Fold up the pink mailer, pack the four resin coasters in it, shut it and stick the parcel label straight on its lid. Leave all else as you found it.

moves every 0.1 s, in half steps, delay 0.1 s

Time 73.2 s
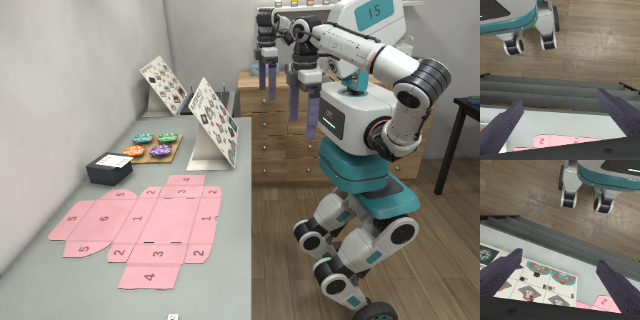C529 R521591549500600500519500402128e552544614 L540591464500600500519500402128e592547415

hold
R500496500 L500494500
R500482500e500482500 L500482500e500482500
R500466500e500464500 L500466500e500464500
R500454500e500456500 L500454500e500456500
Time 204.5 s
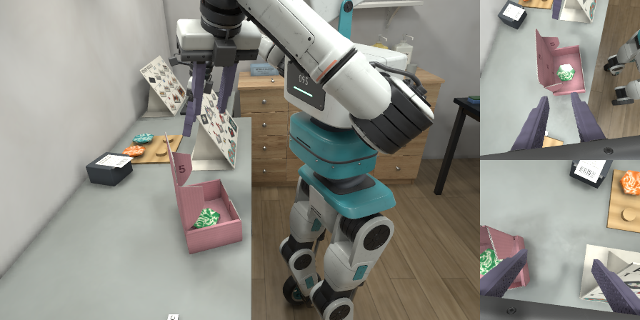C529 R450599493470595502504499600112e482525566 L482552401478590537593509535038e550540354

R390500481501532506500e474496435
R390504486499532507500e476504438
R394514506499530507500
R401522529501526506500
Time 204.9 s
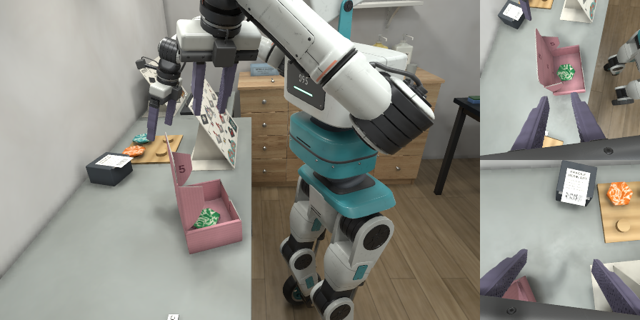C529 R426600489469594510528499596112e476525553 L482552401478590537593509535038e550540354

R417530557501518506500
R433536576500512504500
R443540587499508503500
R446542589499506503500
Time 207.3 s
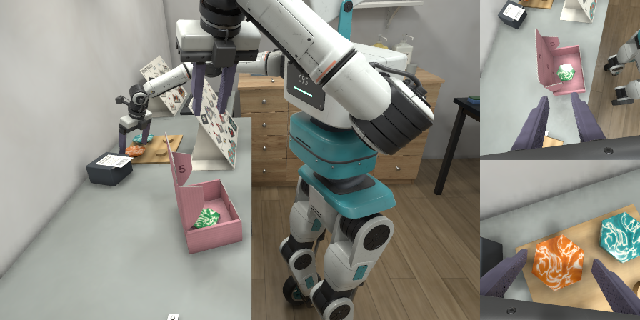C529 R378647554467593519551500586112e470561559 L482552401478590537593509535038e550540354

hold
hold
R500498500500500500460
R498500501500500500460
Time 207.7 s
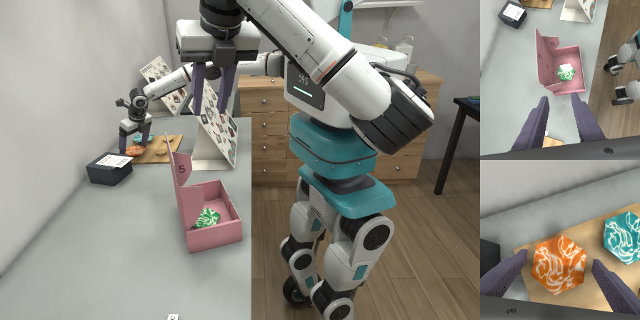C529 R377649554467593519551500586112e469563557 L482552401478590537593509535038e550540354

R500500500500500500460
R500500500500500500460
hold
hold
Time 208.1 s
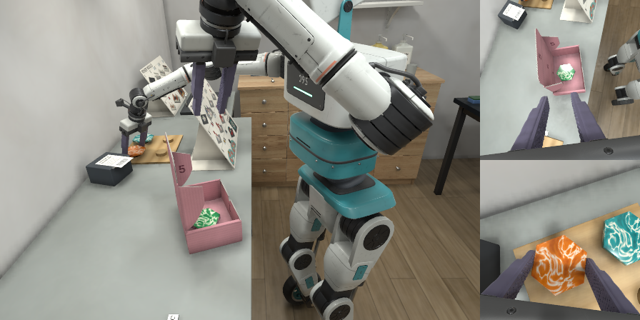C529 R377649554467593519551500586086e469563557 L482552401478590537593509535038e550540354

hold
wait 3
R503464496
R507430487
R524424463
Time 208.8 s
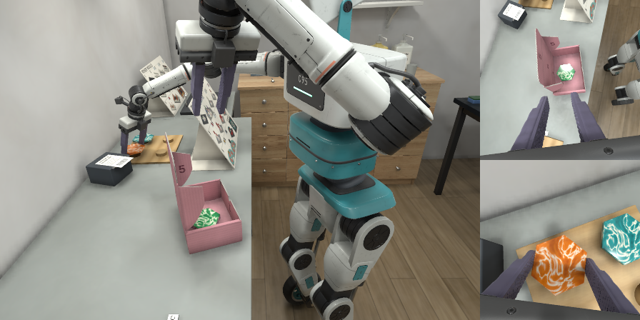C529 R377644553467592519551500586086e469562558 L482552401478590537593509535038e550540354

R542436437499496498500
R548444422e511448513
R552450416500496496500
R553452413500496496500
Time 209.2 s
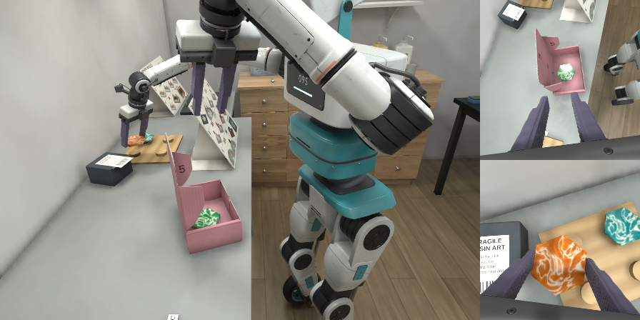C529 R386630540467593518549500587086e472550563 L482552401478590537593509535038e550540354

R553452413499494498500
R554450415499494498500
R552450416498496496500
R551450414498496496500
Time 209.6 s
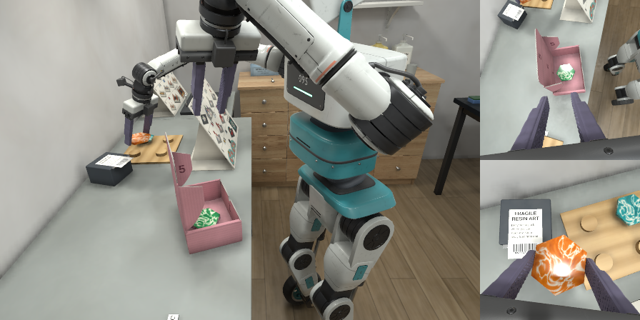C529 R398619521467593517545500589086e473543561 L482552401478590537593509535038e550540354

R551452414499496498500e499464467
R554452415499496498500
R555450417499494498500
R561452420498492496500
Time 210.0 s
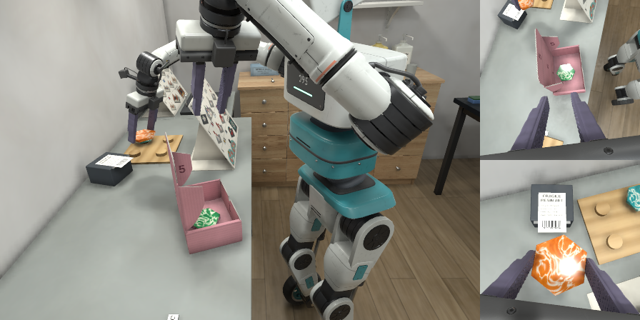C529 R409609502468593515542500591086e473535555 L482552401478590537593509535038e550540354

R570458429498488496500
R586470453499478494500
R600482477499470494500
R606494501498466492500e522488554
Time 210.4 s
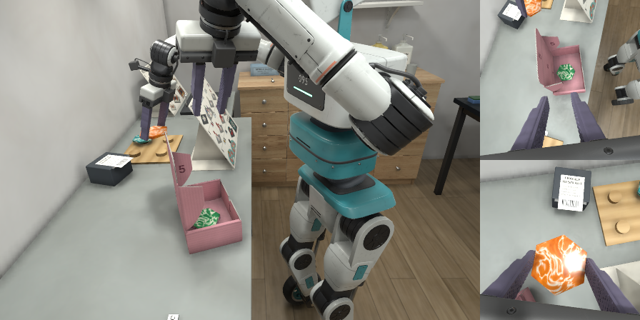C529 R426601489469594511530499595086e474530551 L482552401478590537593509535038e550540354

R606502516498464492500e527494563
R606508521500462491500e525502564
R604510515500462491500e522506554
R600520495501464493500
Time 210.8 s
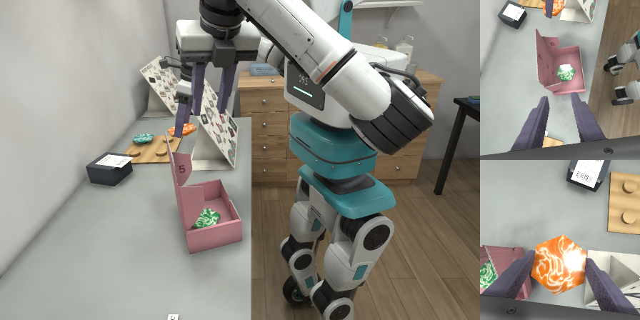C529 R449601492471596501503499600086e479528564 L482552401478590537593509535038e550540354

R595530471499466494500
R574542443498472496500
R552548420500478500500
R539552409500484500500e465496399
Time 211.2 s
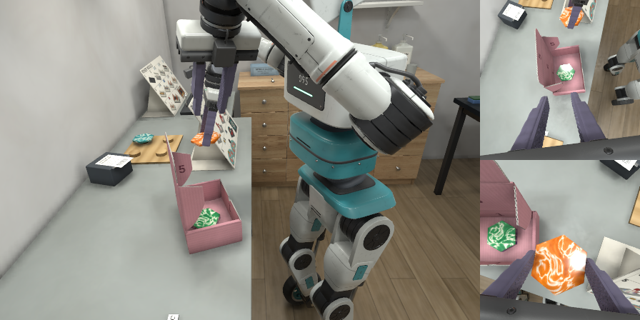C529 R467608484474596495480500598086e479529563 L482552401478590537593509535038e550540354

R533552405498486501500e471500394
R526550404497488504500
R516548403496490506500
R502548401495494507500
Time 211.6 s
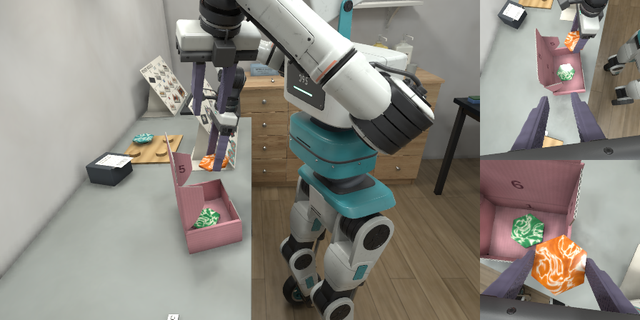C529 R474619463473596493470499596086e472529539 L482552401478590537593509535038e550540354

R485548402496496509500
R471558414494498510500
R463570431494500510500e500544433
R461582457496500509500e498550452
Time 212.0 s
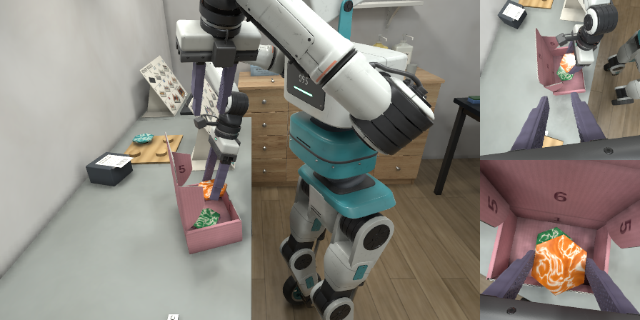C529 R471632444467594489468500595086e471537518 L482552401478590537593509535038e550540354

R463586480e496550470
R475568495e496542487
R489542501
R496520502
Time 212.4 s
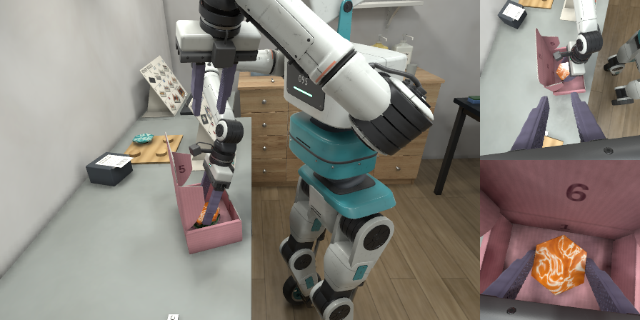C529 R465647439465593488468500595086e470547510 L482552401478590537593509535038e550540354

hold
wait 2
R500498500500500500517
hold
R500500500
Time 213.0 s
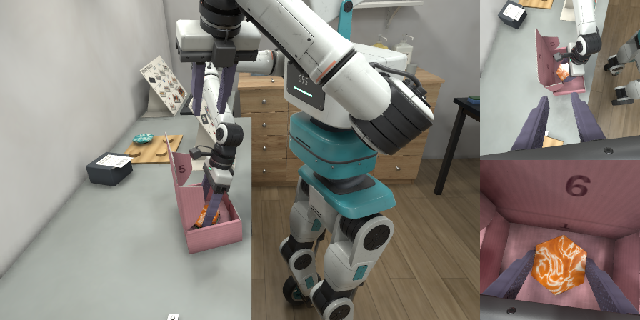C529 R465649439464593488468500595086e470548509 L482552401478590537593509535038e550540354

hold
hold
hold
R506476504
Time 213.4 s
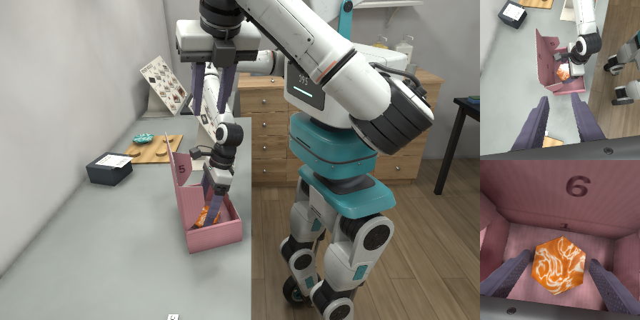C529 R465649439464593488468500595103e470548509 L482552401478590537593509535038e550540354

R517434507
R534408510
R551408517503500496500
R546424538504504494500e508446534
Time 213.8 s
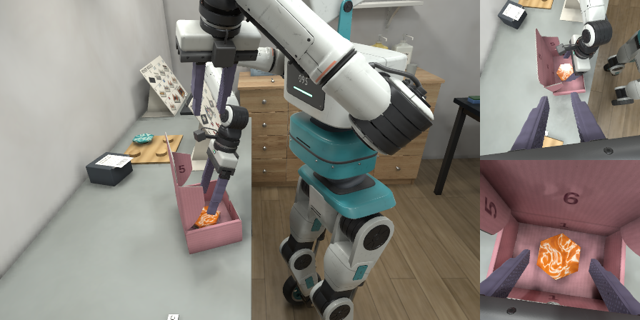C529 R471634441465593488468500595103e471541513 L482552401478590537593509535038e550540354

R524446571503508492500e502456562
R508462592503510492500e496468587
R503468599503512492500e500478594
R495464592504514494509e505480591
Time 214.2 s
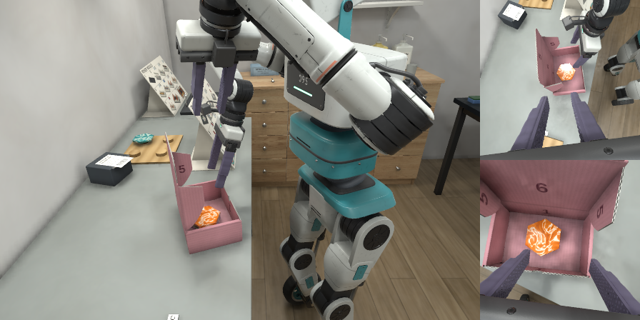C529 R475623457469595491473500596103e471531525 L482552401478590537593509535038e550540354

R483458582504514498500e511480589
R472454574501514502500e518480585
R470454573501514502500
R469454572504516503500
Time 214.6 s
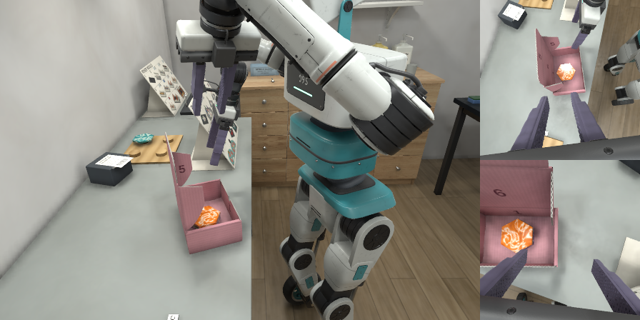C529 R471613474469595494483500599112e474527545 L482552401478590537593509535038e550540354

R470452571504516503500
R470452571502514504500
R470452573502514504500
R452464551502518504500e522498540
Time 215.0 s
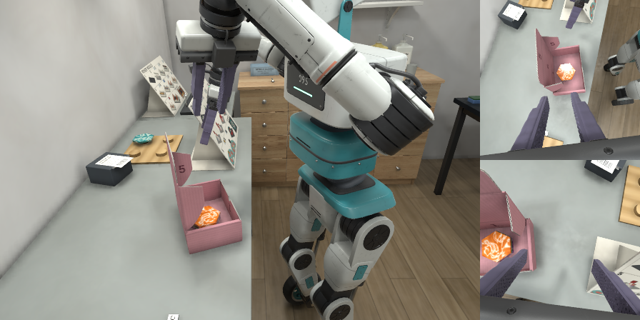C529 R465603490466594499494499600112e480526562 L482552401478590537593509535038e550540354

R419482512501524506500e499494489
R395496483504528507500e479494453
R387502476504530507500e471498438
R389502479502530508500e473502437
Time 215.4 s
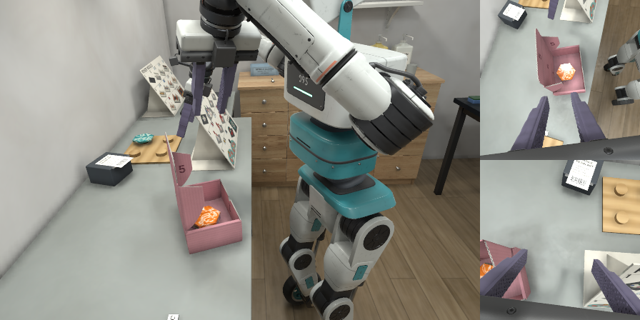C529 R447599492464593506512498599112e480526564 L482552401478590537593509535038e550540354

R388502482500528509500e476504438
R393508500500526509500
R400516528499524507500
R416524560501518506500
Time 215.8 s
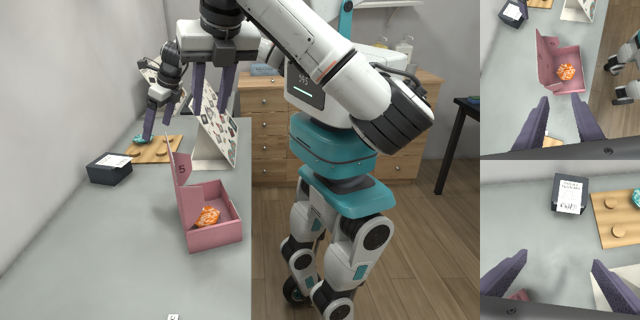C529 R424600491462591515533498594112e475527551 L482552401478590537593509535038e550540354

R439528584500512504500
R454530597500506504500
R461532602499504503500
R463532601501504502500e519520560
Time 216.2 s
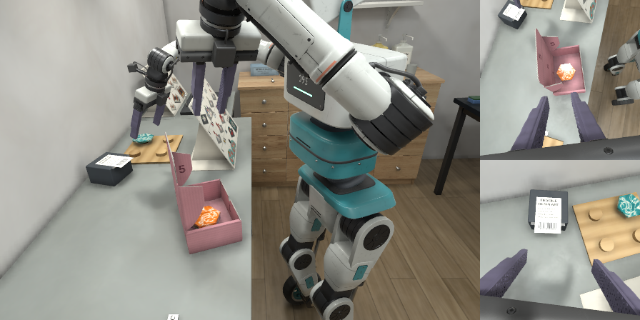C529 R411606510461590518540499591112e475533559 L482552401478590537593509535038e550540354

R463532601501504502500
R464530598501504502500
R465532600501506502500e516542550
R463530601501506502500
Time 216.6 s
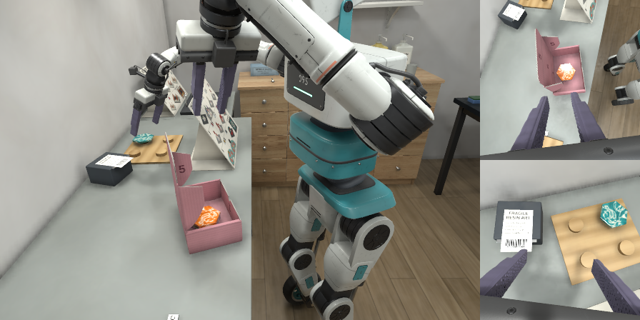C529 R403613532461590520543499590112e479538571 L482552401478590537593509535038e550540354

R464530603501504502500
R463530601501504502500
R463532601501506502500
R463532601501506502500
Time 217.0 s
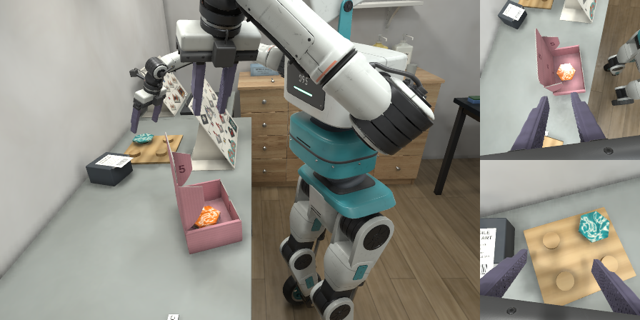C529 R395620554461590521547499588112e482546580 L482552401478590537593509535038e550540354

R465530600499504503500
R464528598499504503500
R463530601501504502500e494518496
R471524577501504502500e491510491
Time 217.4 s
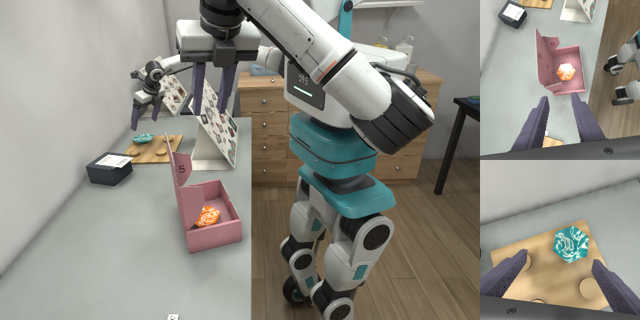C529 R387627576461589522550500587112e484551583 L482552401478590537593509535038e550540354

R487510536
hold
hold
hold
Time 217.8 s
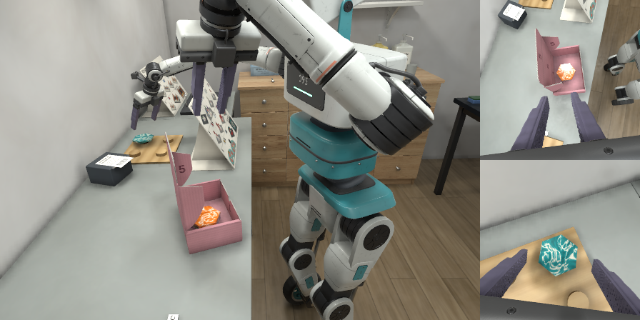C529 R384629584461589523551500586112e483553582 L482552401478590537593509535038e550540354

hold
R489536505
R480568510
R479574511
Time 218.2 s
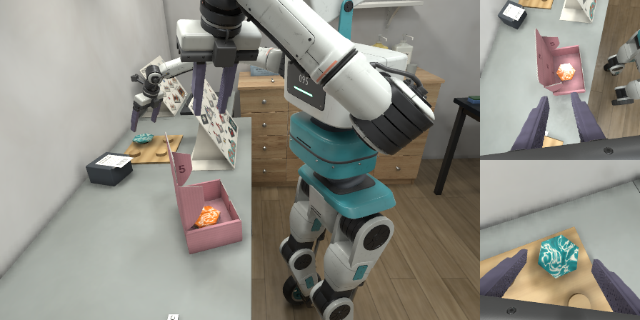C529 R383634584461589523551500586112e482554581 L482552401478590537593509535038e550540354

R483560511
R487548509
R487540506
R491524504
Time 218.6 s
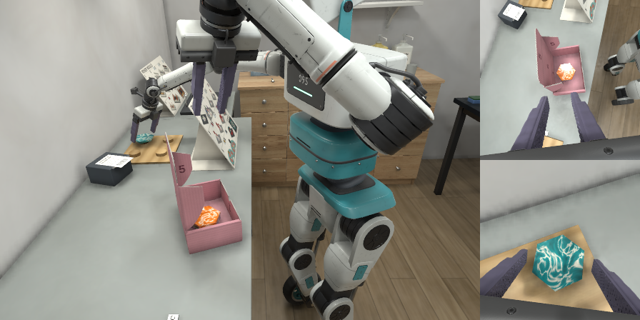C529 R379647587461589523551500586112e477562574 L482552401478590537593509535038e550540354

hold
hold
R502500499500500500460
R500500500500500500460
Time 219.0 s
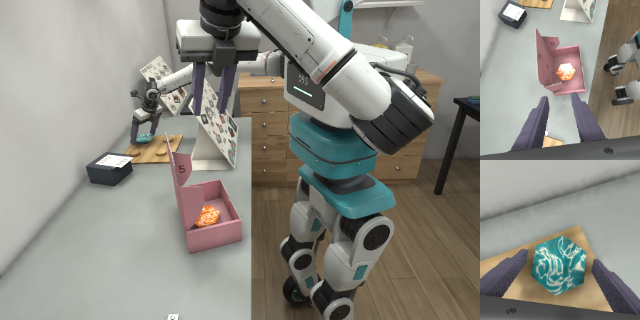C529 R378649587461589523551500586112e476564572 L482552401478590537593509535038e550540354

R500500500500500500460
hold
R500500500500500500460
hold
R500500500
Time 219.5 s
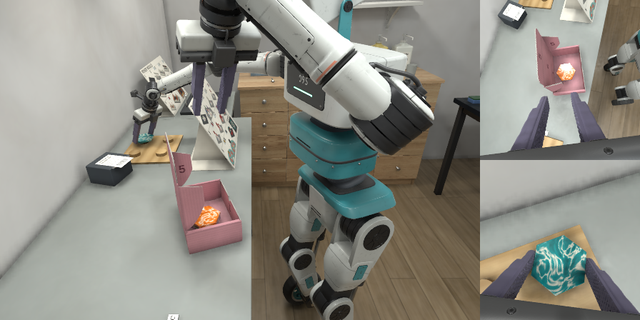C529 R378649587461589523551500586086e476564572 L482552401478590537593509535038e550540354

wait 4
R503464496
R504432487
R516428456500498500500
R530444425
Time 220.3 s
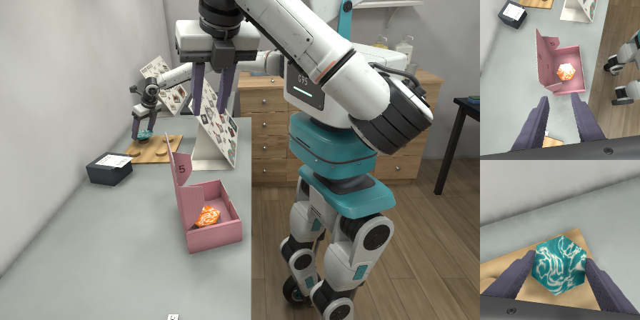C529 R379642586461589523551500586086e477560575 L482552401478590537593509535038e550540354

R538456410499498498500
R539460404498496496500e507466505
R539462403498496496500e500470496
R539462400498496496500e497472490
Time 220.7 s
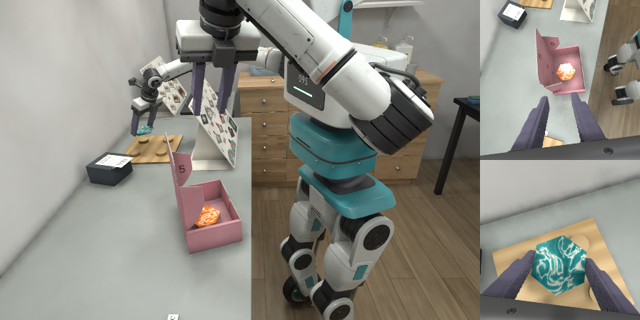C529 R386631568461589522549500587086e481552579 L482552401478590537593509535038e550540354

R540464402e496474487
R539464403499496498500e493474481
R539462403498496496500
R539462403498496496500
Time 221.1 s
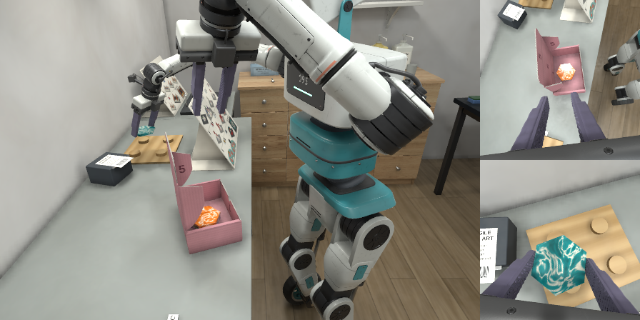C529 R395623546461590521547500588086e480546576 L482552401478590537593509535038e550540354

R539462403499496498500
R539464403499496498500
R539462403498496496500e483472453
R539462403e485468447
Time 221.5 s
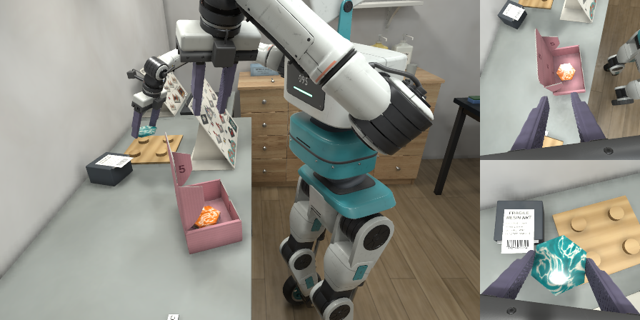C529 R403614525462590519544500590086e477541569 L482552401478590537593509535038e550540354

R539462403499496498500e486470445
R541462403499496498500e488474444
R546462408498494496500e491474446
R554466415498490496500e496478455
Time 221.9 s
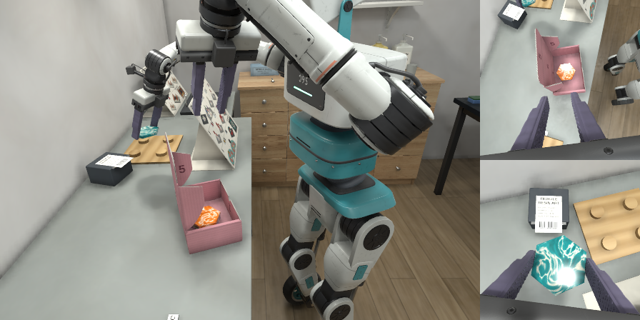C529 R412606504463591517542500591086e474534557 L482552401478590537593509535038e550540354

R575474436499480494500e504482485
R593484463497472490500e513482516
R601492492497466490500
R604502511498464487500
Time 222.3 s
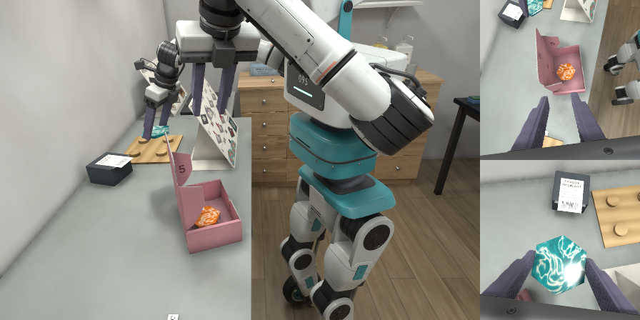C529 R428600489464593512529499596086e474530553 L482552401478590537593509535038e550540354

R604508520498464487500
R601510519498464487500
R602516503499462489500
R598526482500464491500e504500507
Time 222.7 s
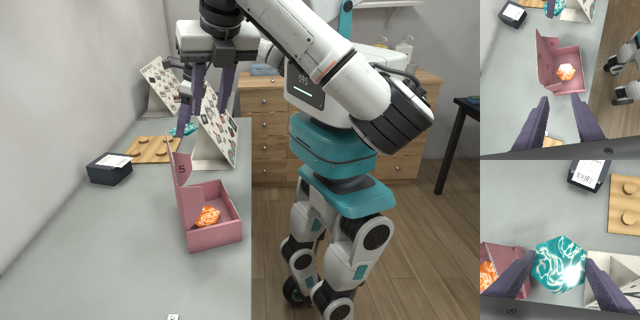C529 R450601492470595501502500600086e479531566 L482552401478590537593509535038e550540354

R579538452500472496500e488492466
R557546427499478498500
R543550411498482501500
R534550407497486504500
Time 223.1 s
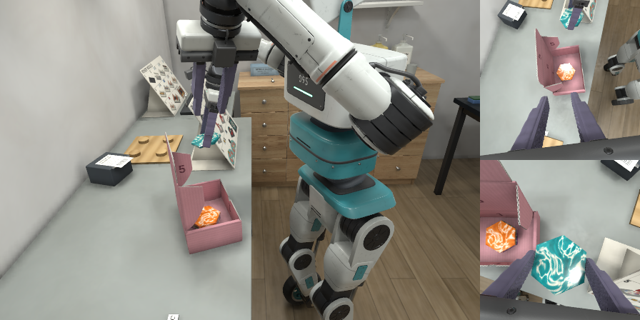C529 R467609483473596495480499598086e476530559 L482552401478590537593509535038e550540354

R529550405496488506500
R523550403497488508500e482510388
R507548403496492511500e490514391
R490546400494496514500e497524396
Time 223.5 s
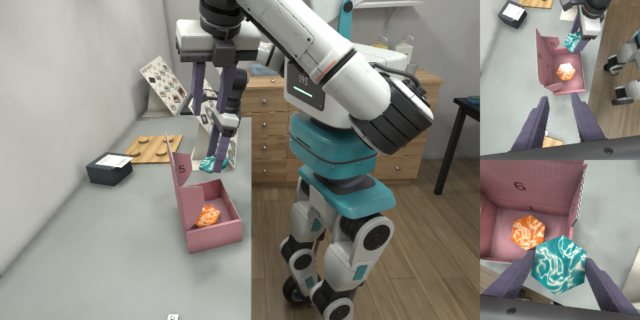C529 R474620462470595492470499595086e471532535 L482552401478590537593509535038e550540354

R474554408492498515500e500536411
R465562421492498515500e502544423
R459574449494500514500e498550447
R461580475496500509500e496556469
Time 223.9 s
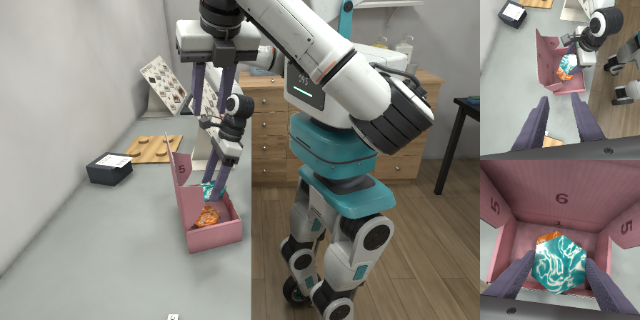C529 R470632443461591487468499595086e471539514 L482552401478590537593509535038e550540354

R474566493498500505500e496540487
R487542500
R496518500
hold
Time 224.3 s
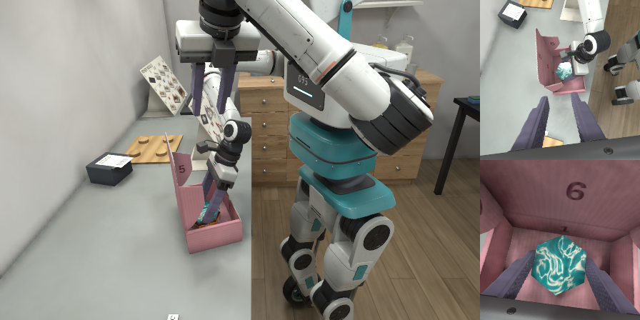C529 R465646439457589486468500595086e470548509 L482552401478590537593509535038e550540354

R499500503
hold
hold
hold
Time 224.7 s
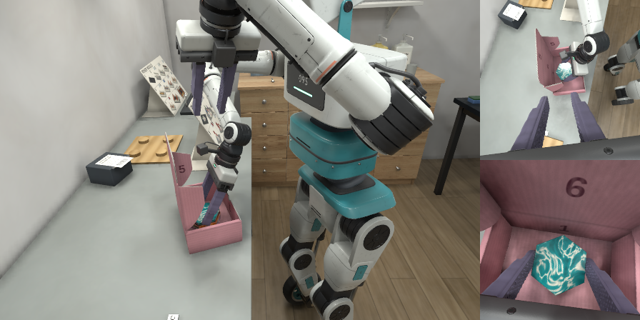C529 R465647439457589486468500595086e470549509 L482552401478590537593509535038e550540354

R500500500500500500517
hold
hold
hold
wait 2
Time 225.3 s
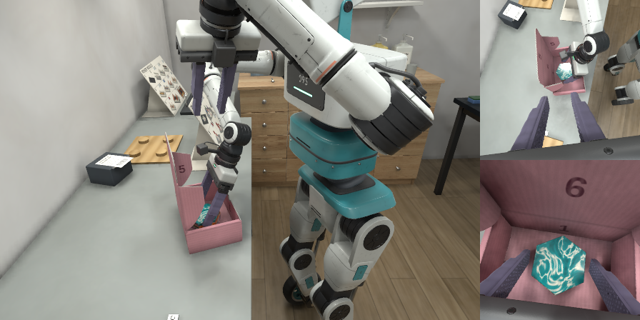C529 R465647439457589486468500595103e470549509 L482552401478590537593509535038e550540354

R505478502
R516440505
R533418513501500497500
R551418517503500492500
